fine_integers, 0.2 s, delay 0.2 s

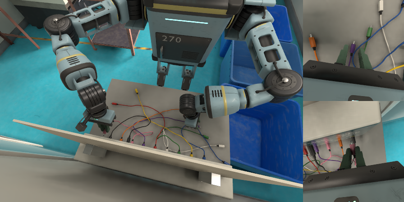R 570 -270 163, 30 0 -95, -1 -100 0, 12. L 425 157 40, 7 43 -90, 99 -17 -1, 30. Base. Camera 675 -15 765, -42 -12 -90, -21 98 -3
56957,-26985,16261,-31038,234,-4798,1243,42490,15745,4041,-21487,-18013,-4828,2960,0,0,0

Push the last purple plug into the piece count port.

58629,-27012,16351,-31036,247,-4814,42,42566,15652,1262,-21545,-17949,-4832,0,-9,3,0
